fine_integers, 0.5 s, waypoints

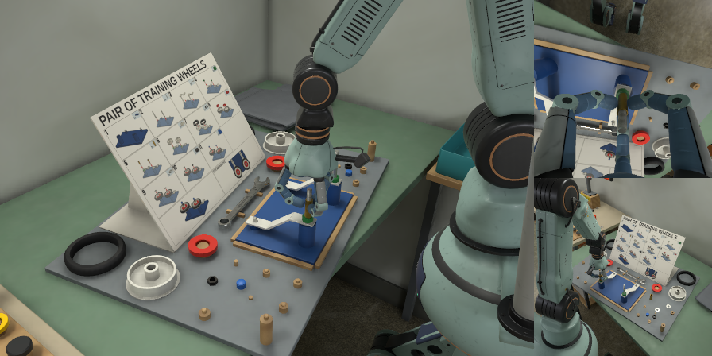R 271 77 111, -1 -1 -100, 31 95 -1, 16, tips 0 -17 132, 13 7 132, -14 8 132. Base. Camera 35 789 644, 35 -77 -53, -91 -42 0
27128,7725,11052,-4870,-30980,143,1556,0,-1666,13198,1318,743,13189,-1354,764,13196,0,0,0

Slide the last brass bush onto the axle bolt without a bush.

27115,7723,11457,-4869,-30976,144,2434,0,-2028,13299,1660,988,13292,-1720,993,13305,-8,17,0
